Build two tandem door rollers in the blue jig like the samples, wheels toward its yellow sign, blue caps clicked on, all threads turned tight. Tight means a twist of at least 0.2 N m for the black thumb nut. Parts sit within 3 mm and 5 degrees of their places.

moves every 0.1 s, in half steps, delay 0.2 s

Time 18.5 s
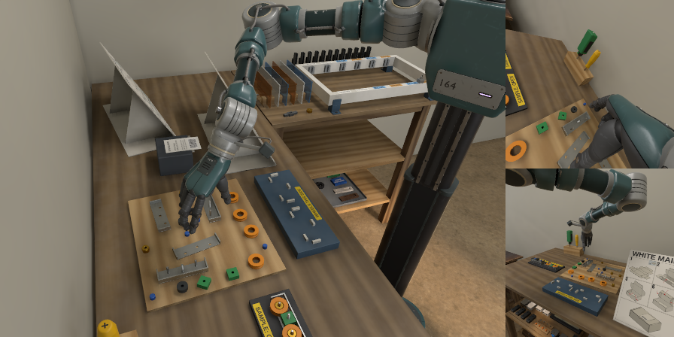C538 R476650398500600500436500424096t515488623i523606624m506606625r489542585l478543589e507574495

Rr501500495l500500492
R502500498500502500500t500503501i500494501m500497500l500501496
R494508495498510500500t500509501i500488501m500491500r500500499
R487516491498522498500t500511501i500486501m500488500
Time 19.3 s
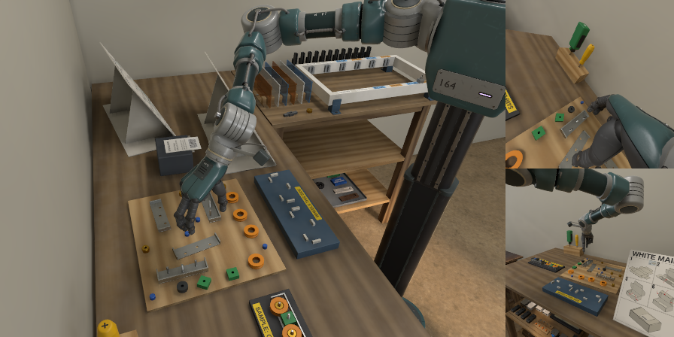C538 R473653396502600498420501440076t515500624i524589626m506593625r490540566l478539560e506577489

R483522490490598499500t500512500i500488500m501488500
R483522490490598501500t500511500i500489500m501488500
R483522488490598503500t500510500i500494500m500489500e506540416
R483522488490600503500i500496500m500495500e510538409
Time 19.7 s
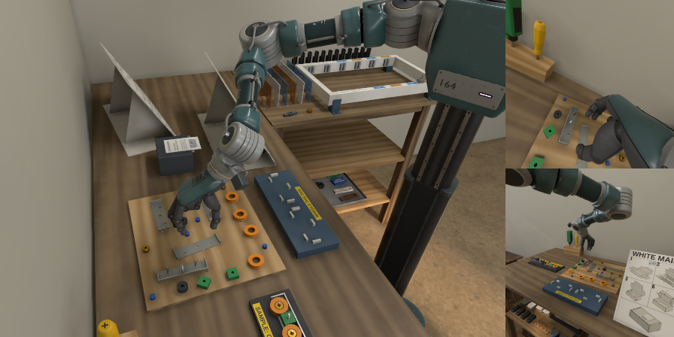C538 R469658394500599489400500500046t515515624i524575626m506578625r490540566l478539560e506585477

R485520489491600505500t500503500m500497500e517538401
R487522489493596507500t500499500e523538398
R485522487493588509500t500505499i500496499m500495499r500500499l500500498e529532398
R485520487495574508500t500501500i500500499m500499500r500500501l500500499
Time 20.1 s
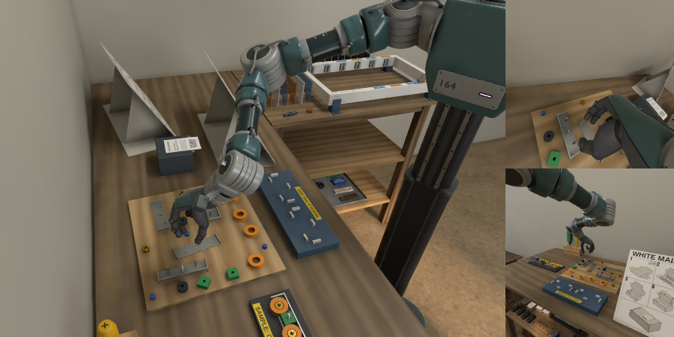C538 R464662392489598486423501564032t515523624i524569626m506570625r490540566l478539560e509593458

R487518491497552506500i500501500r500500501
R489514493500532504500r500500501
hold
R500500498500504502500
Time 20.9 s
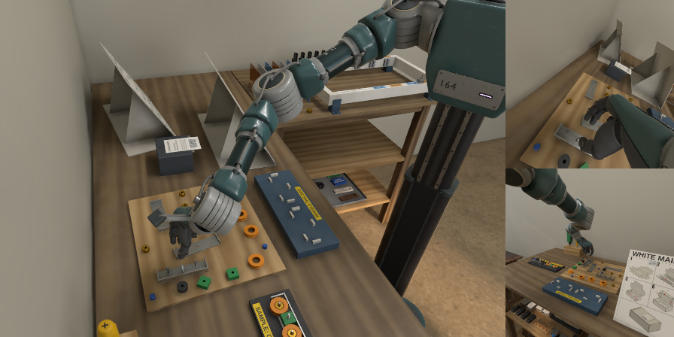C538 R460668389478597491464500593030t515524624i524570625m507569625r490540566l478539559e515597441

R506496501
hold
R506496501
hold
hold
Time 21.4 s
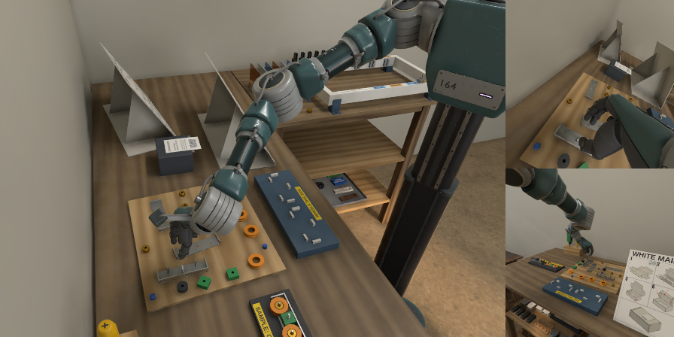C538 R460667389478597491464500593030t515524624i524570625m507569625r490540566l478539559e515597441

hold
R504502500500490498500t500503500i500498500m500499500
R504504500500478496500t501510498i499495499m500495499r500500498l501500499
R502506502503458494500t500504499i500498499m500498499r500500499l501500500
R500506502505438492500t501511498i499495499m500494499r500500498l501501499
R502508500507418491500t499496501i500501501m500501501r500500501l500500501e476486564
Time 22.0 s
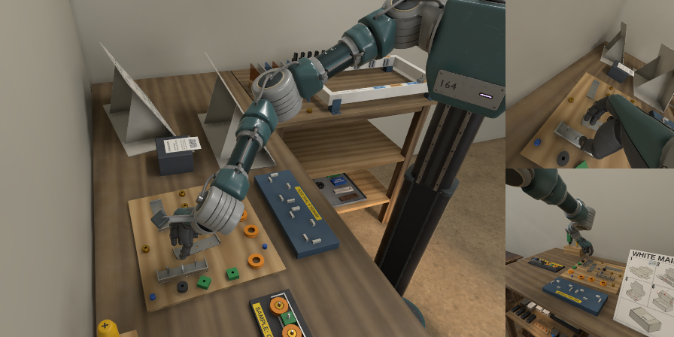C538 R460668388480597490455500589022t516529624i523567625m507566625r490540566l479539559e513597445

R502508500509408491500e476478570
R502506498513402493500e478476564
R502508496512402495500
R503508494514402497500
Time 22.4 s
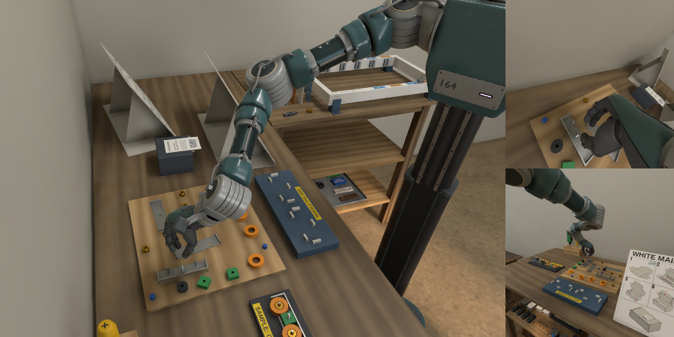C538 R460670388495599489409500541024t515528624i523567626m507566626r490540566l479539559e509593459

R502508496514402499500
R504506496514402501500e490476539
R504506498514402503500
R506506497511400507500
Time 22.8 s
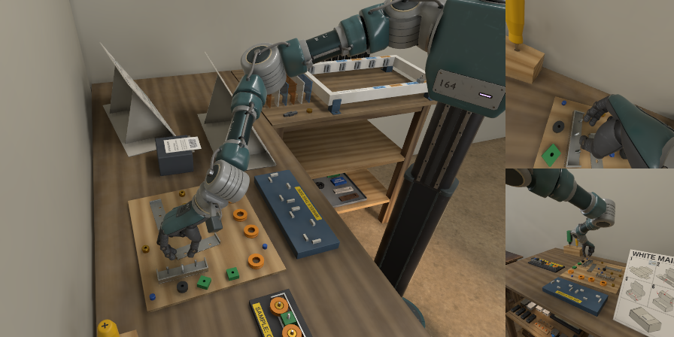C538 R461672388500600497402500482025t515527624i523567626m507567626r490540566l479539560e507589469

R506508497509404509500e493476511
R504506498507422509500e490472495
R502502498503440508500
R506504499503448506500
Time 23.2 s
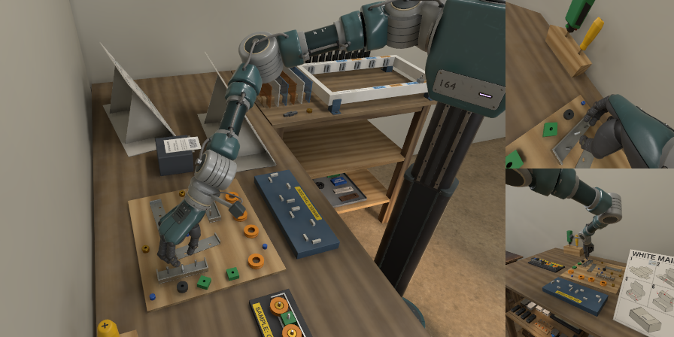C538 R461674387494600505435500424025t515527624i523567626m507567626r490540566l479539560e505584471

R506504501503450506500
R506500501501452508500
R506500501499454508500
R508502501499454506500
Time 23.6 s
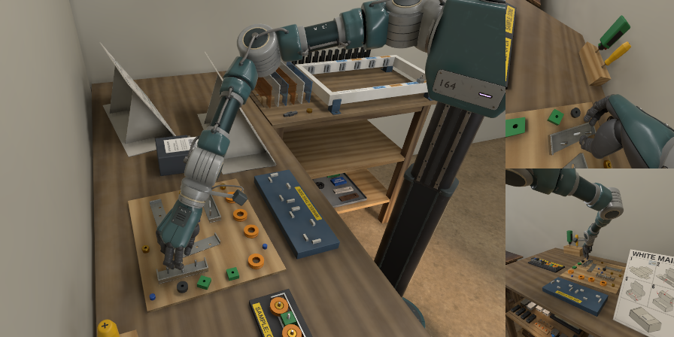C538 R461675387488599505467500406025t515527624i523567626m507567626r490540566l479539560e504581470

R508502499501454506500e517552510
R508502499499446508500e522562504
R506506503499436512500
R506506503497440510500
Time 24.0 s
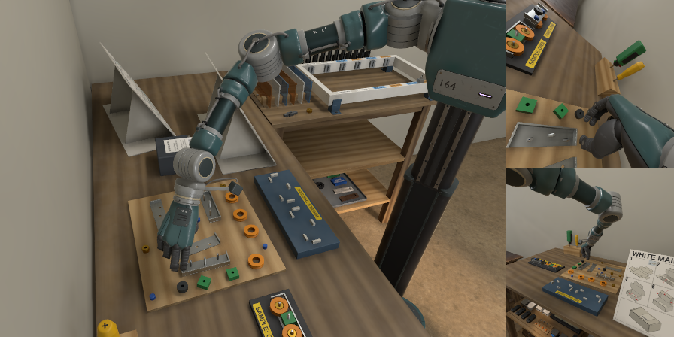C538 R461676387482598500498500400025t515527624i523567626m507567626r490540566l479539560e507590472

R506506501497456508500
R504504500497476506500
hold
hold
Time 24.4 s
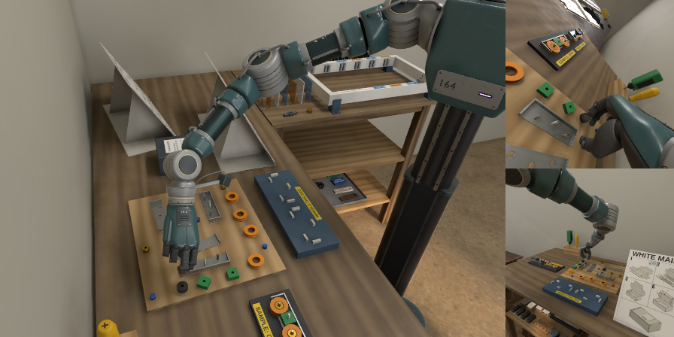C538 R461678387478597491534499406025t515527624i523567626m507567626r490540566l479539560e509596469

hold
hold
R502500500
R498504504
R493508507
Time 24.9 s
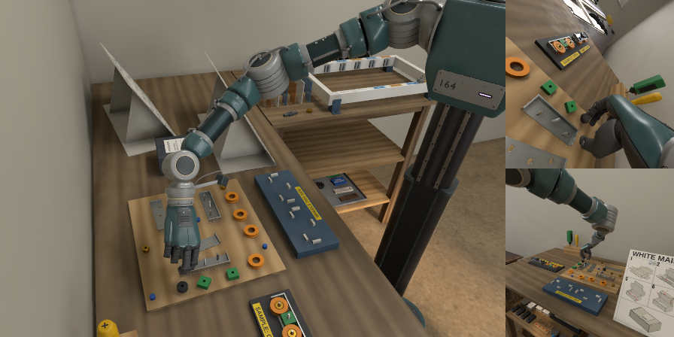C538 R461678387477597491535499406025t515527624i523567626m507567626r490540566l479539560e509596469

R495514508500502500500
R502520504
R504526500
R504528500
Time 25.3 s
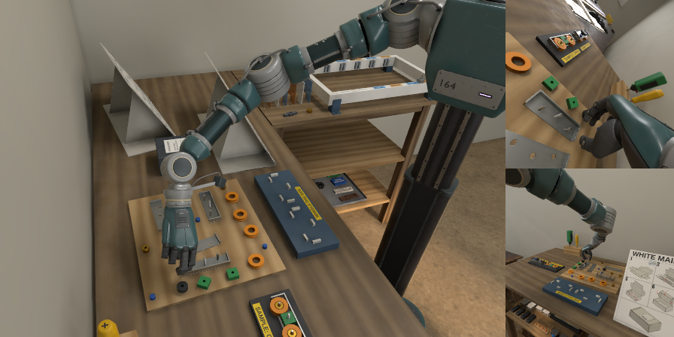C538 R460682388478597491534499406025t515527624i523567626m507567626r490540566l479539560e510598467

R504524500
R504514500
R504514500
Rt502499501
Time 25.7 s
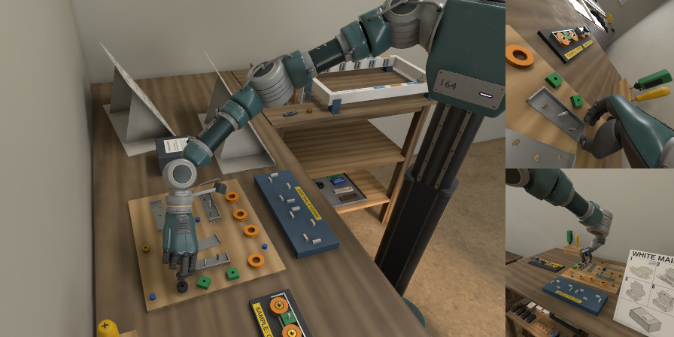C538 R460684388477597491534499406025t514527624i523567626m507567626r490540566l479539560e512600464

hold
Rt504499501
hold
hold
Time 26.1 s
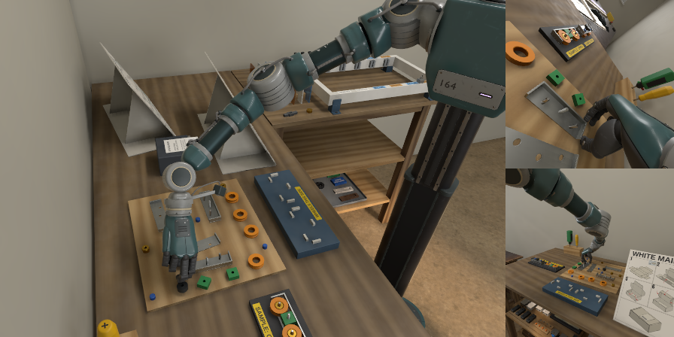C538 R459687388478597492534500406025t515526625i523566626m507566626r490540566l479539560e512601463

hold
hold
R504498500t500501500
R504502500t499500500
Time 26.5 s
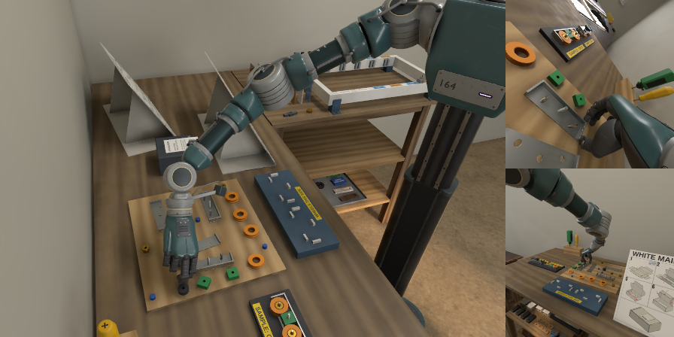C538 R460687388478597491534499406025t516526625i523567626m507567626r490540566l479539560e512601464

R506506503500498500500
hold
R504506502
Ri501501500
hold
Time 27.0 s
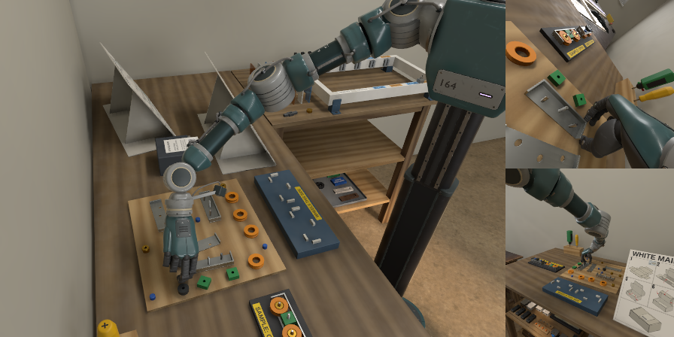C538 R460687388478597491535499406025t515526625i523567626m507567626r490540566l479539560e513602463

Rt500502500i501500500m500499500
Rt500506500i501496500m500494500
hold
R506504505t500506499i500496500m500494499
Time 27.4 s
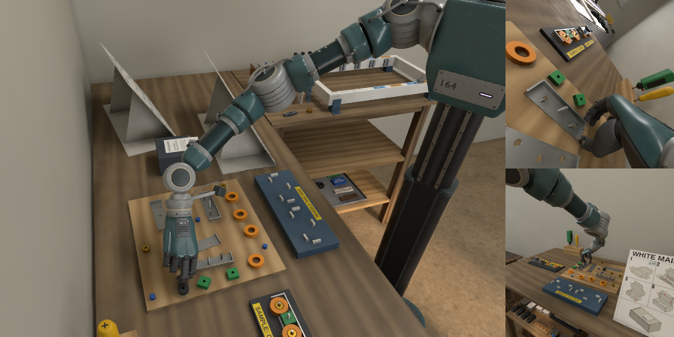C538 R460687388478597490535499406022t515528625i523566625m507565626r490540566l479539560e513602462

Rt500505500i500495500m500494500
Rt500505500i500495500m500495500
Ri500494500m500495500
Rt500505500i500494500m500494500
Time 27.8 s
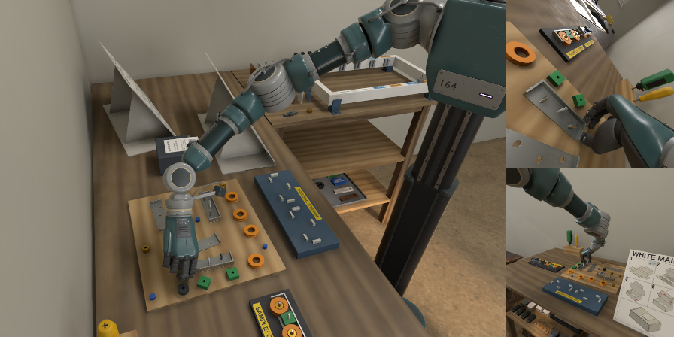C538 R460687388478597490535498406010t515535625i524563626m507557626r490540566l479539560e513602463

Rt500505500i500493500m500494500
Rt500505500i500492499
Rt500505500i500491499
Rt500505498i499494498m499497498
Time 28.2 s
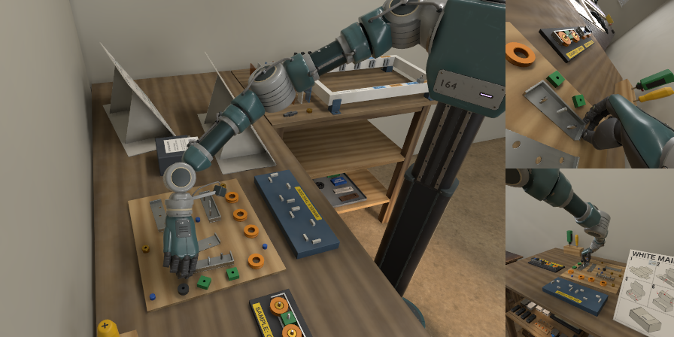C538 R460687388478597490535498406000t515540625i524557626m507551626r490540566l479539560e513602463

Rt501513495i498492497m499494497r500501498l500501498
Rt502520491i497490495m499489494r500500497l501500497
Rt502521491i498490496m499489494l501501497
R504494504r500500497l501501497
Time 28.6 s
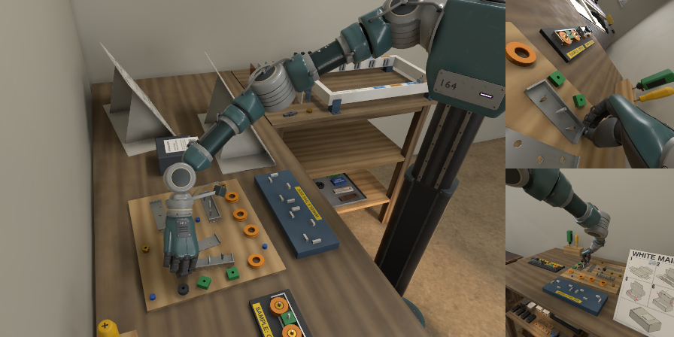C538 R460687388478597491535499406000t516544623i523552625m507550625r490540565l478539558e513602463

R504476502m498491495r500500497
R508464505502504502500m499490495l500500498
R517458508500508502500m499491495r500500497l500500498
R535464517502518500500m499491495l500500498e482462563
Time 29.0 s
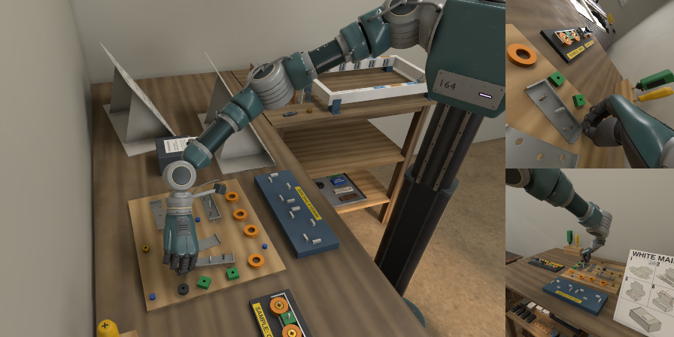C538 R460683389477597492533500406000t516546623i524552625m506549625r490540561l479540555e511600467

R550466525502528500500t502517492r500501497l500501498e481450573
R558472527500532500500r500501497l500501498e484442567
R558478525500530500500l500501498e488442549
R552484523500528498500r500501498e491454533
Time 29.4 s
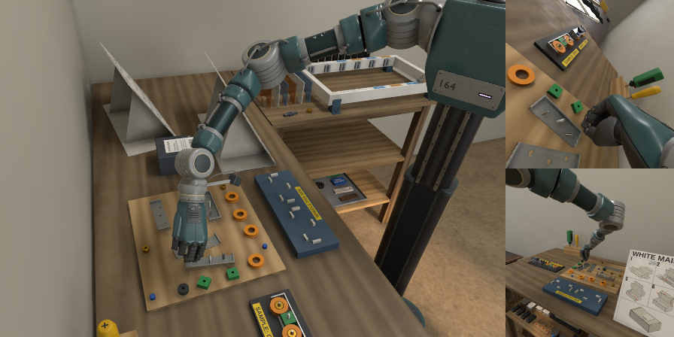C538 R469676394475597496516500401000t516547623i524553625m505547624r490541558l478541552e508589481

R550484521500526498500t501512495i498492497m500495497r500501498l500501498e499474534
R554486523500528498500t500503499i499497499m500500499r500501497e508494543
R560486526500532498500t499498500i500499500m500502501r499501499e519518552
R562484528500534500500i500499500r499501502l501499502e523524552
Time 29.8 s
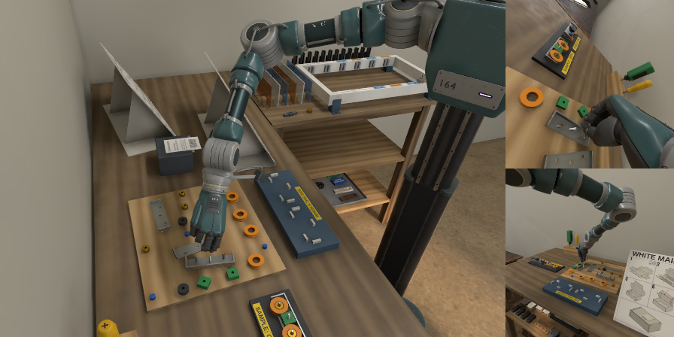C538 R478674397476597500500500400000t516547623i524553625m505547624r490542555l478542550e507583489

R560484530502536502500r500500504l501499503e524524546
R573484535502544502500i499499499l501498504e522518540
R593486543502554500500r500499503
R604488550500560500500
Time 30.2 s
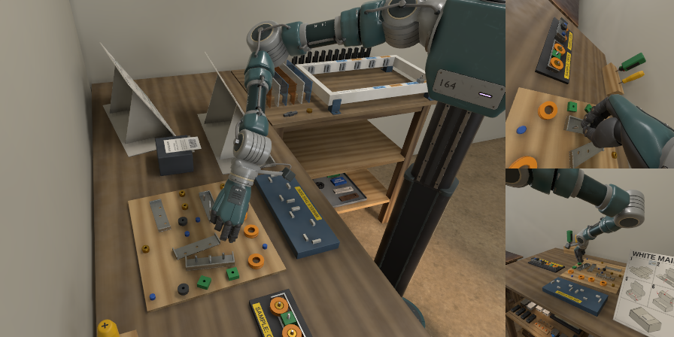C538 R494671405477597508469501405000t516545623i524554626m505549625r490542559l479541553e512588499

R606492552500562502500l500500501
R606500552500562502500
R606506552502562500500i500498500
R600512549502560500500t499500499
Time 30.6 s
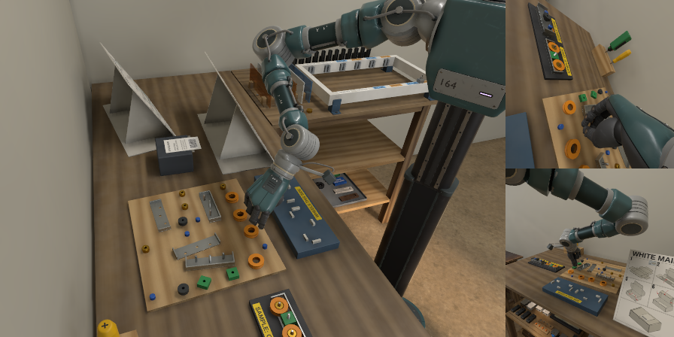C538 R512669415481597515436499423000t516545623i524554625m505549625r490541560l478540554e517594503

R592516547502554500500m500501500e528562480
R579520539502546500500i499498499e526556480
R565520532502536500500t499500500
R546520522502526498500
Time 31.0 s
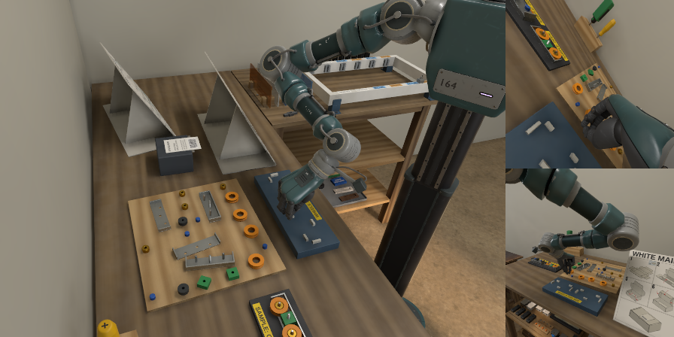C538 R530672424488597520412499453000t516544622i524553626m505549624r490541560l478540555e522606500

R529518513502516498500
R514512505502508500500
R508506503
hold
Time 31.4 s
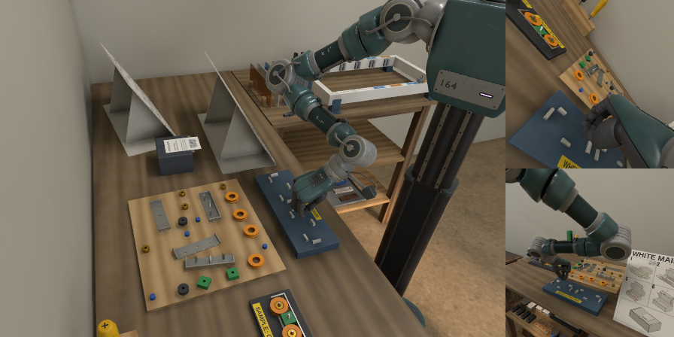C538 R537675428492597522406500465000t516544623i524553625m505549624r490541560l478540555e526612498

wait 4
R502500500
hold
R502500500
hold
hold
R489500493500494500500t499499500m499502501r500500501
R473498484498486500500t499492501i500504500m499509502r500500502l500500502
